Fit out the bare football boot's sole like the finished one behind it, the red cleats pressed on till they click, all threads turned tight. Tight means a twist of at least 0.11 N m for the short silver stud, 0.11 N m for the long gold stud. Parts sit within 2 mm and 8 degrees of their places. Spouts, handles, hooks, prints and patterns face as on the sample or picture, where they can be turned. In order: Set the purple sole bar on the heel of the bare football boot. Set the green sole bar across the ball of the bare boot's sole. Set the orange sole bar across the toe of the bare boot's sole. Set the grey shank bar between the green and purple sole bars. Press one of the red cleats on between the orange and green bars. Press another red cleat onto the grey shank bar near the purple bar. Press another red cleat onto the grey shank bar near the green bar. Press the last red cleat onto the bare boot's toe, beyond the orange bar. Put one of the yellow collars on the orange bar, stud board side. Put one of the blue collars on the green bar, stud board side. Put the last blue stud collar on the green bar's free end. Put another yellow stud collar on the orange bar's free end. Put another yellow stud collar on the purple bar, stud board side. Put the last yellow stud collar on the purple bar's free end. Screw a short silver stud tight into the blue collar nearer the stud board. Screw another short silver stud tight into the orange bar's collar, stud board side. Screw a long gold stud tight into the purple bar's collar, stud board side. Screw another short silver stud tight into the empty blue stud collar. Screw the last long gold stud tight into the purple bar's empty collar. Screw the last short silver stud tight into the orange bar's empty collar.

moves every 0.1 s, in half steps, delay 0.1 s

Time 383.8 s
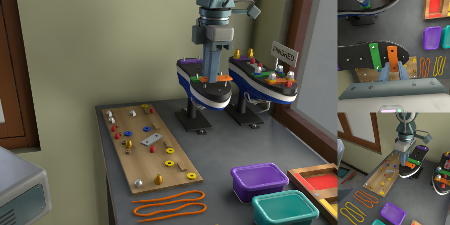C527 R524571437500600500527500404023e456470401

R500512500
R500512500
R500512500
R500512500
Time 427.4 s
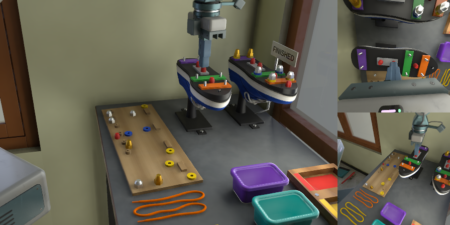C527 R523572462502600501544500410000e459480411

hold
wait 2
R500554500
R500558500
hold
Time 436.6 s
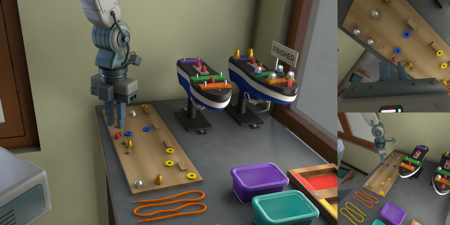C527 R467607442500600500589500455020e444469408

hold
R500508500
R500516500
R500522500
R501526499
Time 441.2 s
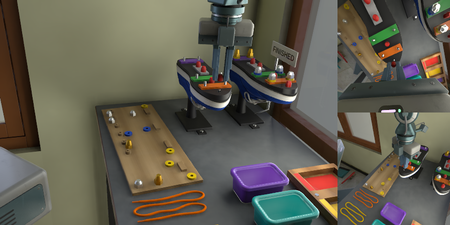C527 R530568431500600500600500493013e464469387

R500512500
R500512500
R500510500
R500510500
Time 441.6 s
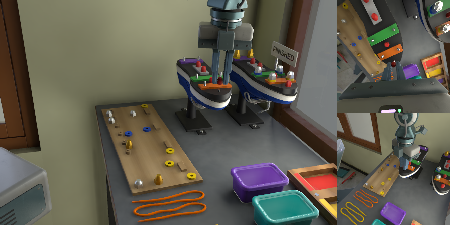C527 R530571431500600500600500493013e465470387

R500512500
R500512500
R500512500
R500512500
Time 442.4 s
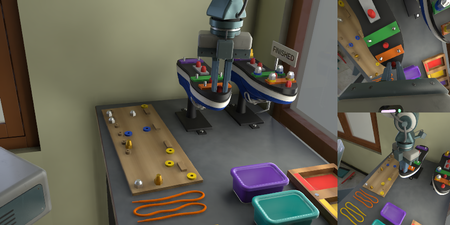C527 R530575431500600500600500493013e467471388

hold
R500504500
R500510500
R500516500
R500522500
R500526500
R500526500
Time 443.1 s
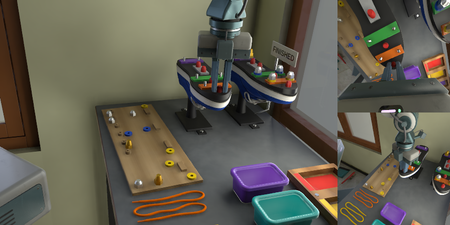C527 R530575431500600500600500493013e467471388

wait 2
R500518500
R500510500
R500504500
R499498501
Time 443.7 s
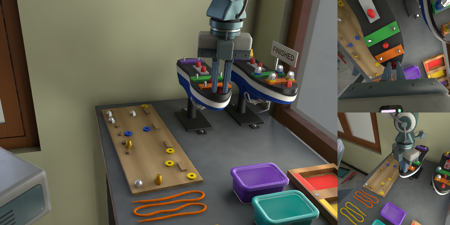C527 R530575430500600500600500493013e467471388

R499496501
hold
hold
R500498500500500500510
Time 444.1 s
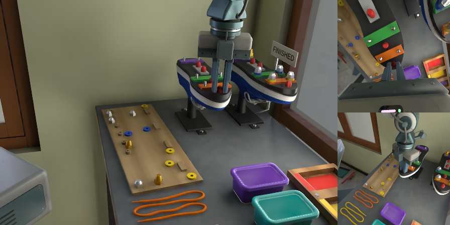C527 R530575430500600500600500493013e467471388

R500498500500500500508
R499500499
hold
hold
hold
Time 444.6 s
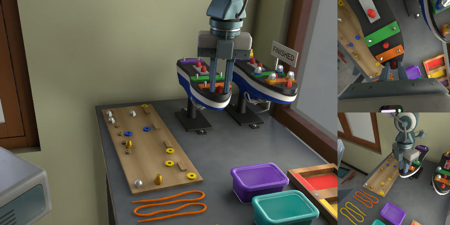C527 R530575430500600500600500493021e466471388

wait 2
R500492500
R500482500
R495474497500506500500
R486476494501512499500
R471488483501522499500
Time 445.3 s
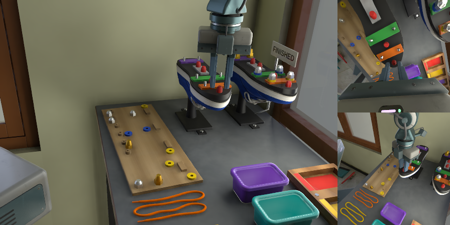C527 R529572430500600500600500491021e465470388

R458502474500530500507
R451516469499534501500
R451524472500536500500
R455532473500536500500
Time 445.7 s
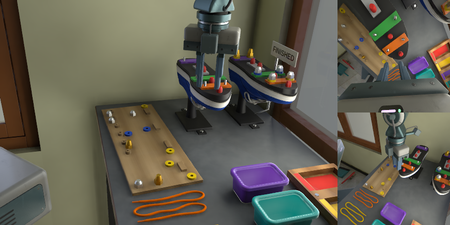C527 R521572425500600500596500471028e459465386

R456536475500536500500
R460542477500536500500
R463546480500536500500
R469548480500536500500
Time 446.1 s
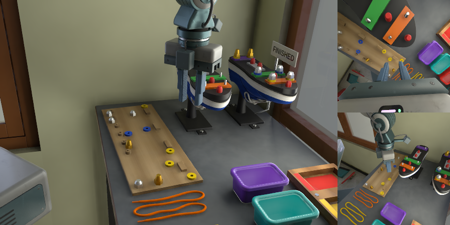C527 R512579420500600500585500447028e454462386

R471552483501534501500
R475556484501534501500
R479558489500536500500
R485558492500536500500
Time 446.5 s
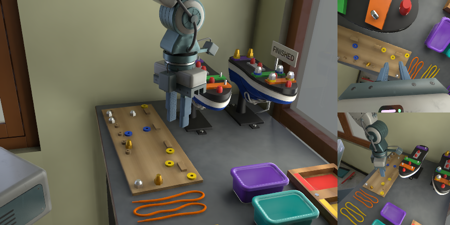C527 R506591416500600500568500426028e456464389

R488558492500534500500
R493550495500528500500
R496540498500524500500
R499528499500518500500
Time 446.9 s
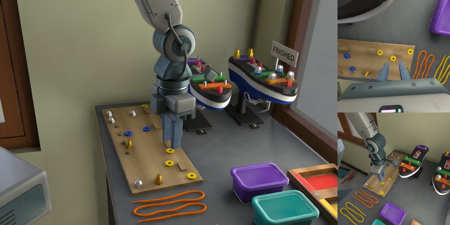C527 R503603414500600500547500412028e460469394

R499518499500510500500
R500508500
hold
hold
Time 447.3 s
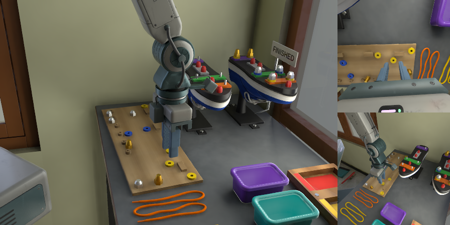C527 R503607414500600500539500408028e462472396

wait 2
R500506500
R499514501500502500500
R499522501
R500524500
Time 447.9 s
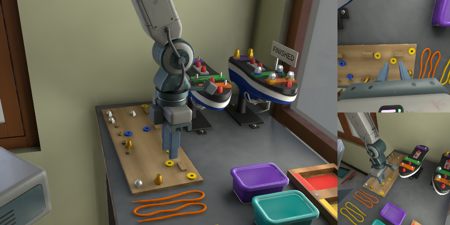C527 R503609414500600500539500408028e463473397

R500526500
R500524500
R499518501
R500512500
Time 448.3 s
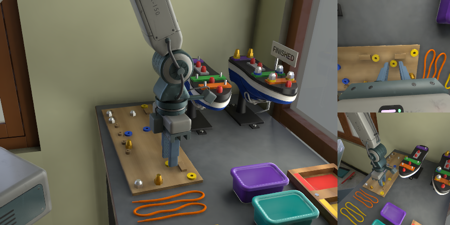C527 R503614414500600500538500408028e466476398

hold
hold
R500500500501500499472
hold
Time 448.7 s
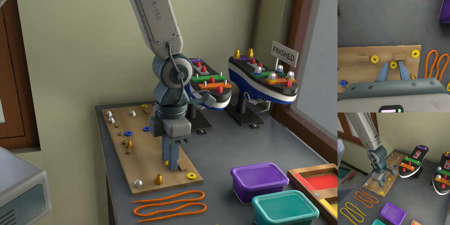C527 R503616414500600500538500408028e467477399

hold
hold
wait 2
R500490500
R500478500
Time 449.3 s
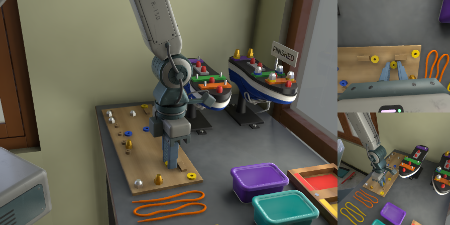C527 R503616414501600500539500408019e467477398

R500460500
R501444504e463468495
R508424512
R517410519499502501500
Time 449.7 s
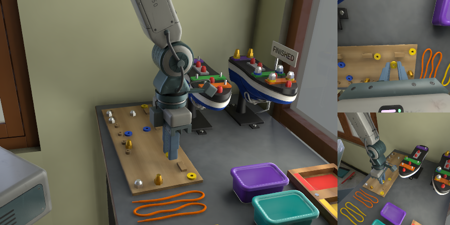C527 R503608414501600500538500408019e462472397

R526406525
R529408533500502500500
R533410540
R539414543500502500500
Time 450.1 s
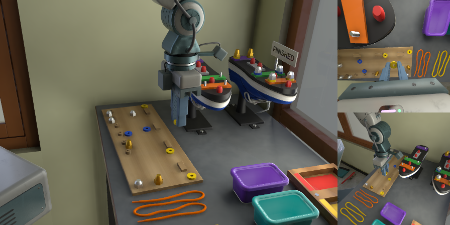C527 R508588420500600500537500407019e453465394

R540422545
R540430545500502500500
R536444540
R532458536
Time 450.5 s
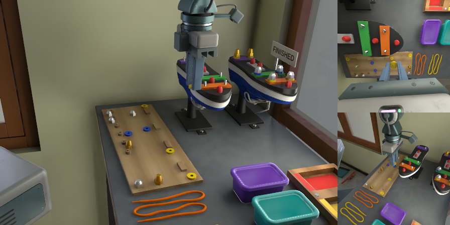C527 R516571430500600500536500407019e450464394

R527474530
R520486522
R512500513
R505508506500502500500
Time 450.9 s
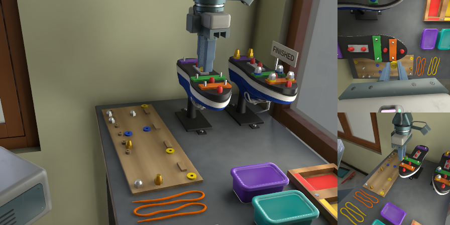C527 R521564436500600500536500407019e453466397

R501506501
hold
hold
hold
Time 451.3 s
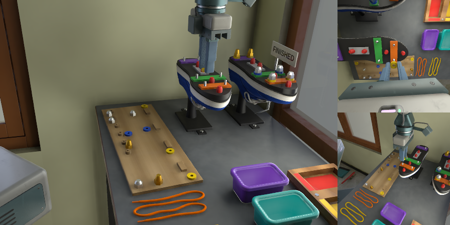C527 R522565437500600500535500406019e453467398

hold
R500504500
R500508500
R500510500
R500512497
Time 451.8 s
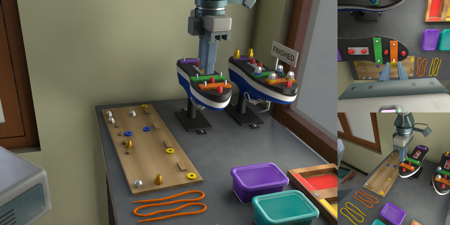C527 R522566437500600500535500406019e454467398

R500512497
R500512500
R500512500
R500512500
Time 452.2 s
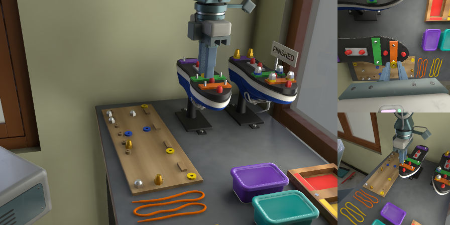C527 R522569437500600500535500406019e454468398

R500510500
R500510500
R500512500
R500512500
